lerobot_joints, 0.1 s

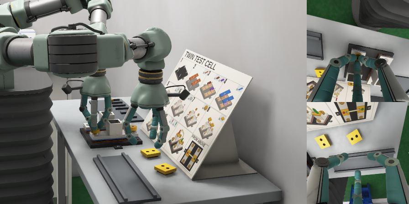R joints 113 70 -113 115 -116 103 -40, 411 -379 100, 0 0 -100, -61 -79 -1, 55, tips 0 -35 146, 31 17 147, -31 18 147. L joints 112 -11 -112 105 -93 71 -140, 331 -125 65, 0 0 -100, -68 74 0, 8, tips 0 10 146, 12 -5 147, -9 -8 148. Torso joints 333. Base. Camera 10 -1537 535, 32 91 -27, 95 -32 4
{"right_j1.pos": 113.1, "right_j2.pos": 69.5, "right_j3.pos": -113.1, "right_j4.pos": 115.2, "right_j5.pos": -115.5, "right_j6.pos": 102.7, "right_j7.pos": -40.3, "right_grip.pos": 38, "right_thumb_x.pos": 0.0, "right_thumb_y.pos": -35.3, "right_thumb_z.pos": 146.4, "right_index_x.pos": 30.6, "right_index_y.pos": 17.4, "right_index_z.pos": 146.7, "right_middle_x.pos": -30.9, "right_middle_y.pos": 17.8, "right_middle_z.pos": 146.8, "left_j1.pos": 112.3, "left_j2.pos": -10.8, "left_j3.pos": -111.8, "left_j4.pos": 104.9, "left_j5.pos": -93.0, "left_j6.pos": 71.2, "left_j7.pos": -140.0, "left_grip.pos": 5, "left_thumb_x.pos": 0.0, "left_thumb_y.pos": 10.1, "left_thumb_z.pos": 146.4, "left_index_x.pos": 11.9, "left_index_y.pos": -5.2, "left_index_z.pos": 147.5, "left_middle_x.pos": -9.4, "left_middle_y.pos": -7.6, "left_middle_z.pos": 147.5, "t1.pos": 333.2, "forward.pos": 0.0, "left.pos": 0.0, "turn_left.pos": 0.0}

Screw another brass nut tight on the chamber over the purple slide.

{"right_j1.pos": 113.1, "right_j2.pos": 69.5, "right_j3.pos": -113.0, "right_j4.pos": 115.4, "right_j5.pos": -115.5, "right_j6.pos": 102.8, "right_j7.pos": -40.2, "right_grip.pos": 39, "right_thumb_x.pos": 0.0, "right_thumb_y.pos": -35.3, "right_thumb_z.pos": 146.9, "right_index_x.pos": 30.3, "right_index_y.pos": 17.3, "right_index_z.pos": 147.0, "right_middle_x.pos": -30.8, "right_middle_y.pos": 17.6, "right_middle_z.pos": 147.3, "left_j1.pos": 112.4, "left_j2.pos": -10.6, "left_j3.pos": -111.3, "left_j4.pos": 104.8, "left_j5.pos": -92.9, "left_j6.pos": 71.8, "left_j7.pos": -122.4, "left_grip.pos": 12, "left_thumb_x.pos": 0.0, "left_thumb_y.pos": 9.6, "left_thumb_z.pos": 145.5, "left_index_x.pos": 16.6, "left_index_y.pos": -8.8, "left_index_z.pos": 149.3, "left_middle_x.pos": -13.8, "left_middle_y.pos": -12.6, "left_middle_z.pos": 149.1, "t1.pos": 333.1, "forward.pos": -0.1, "left.pos": 0.0, "turn_left.pos": 0.0}
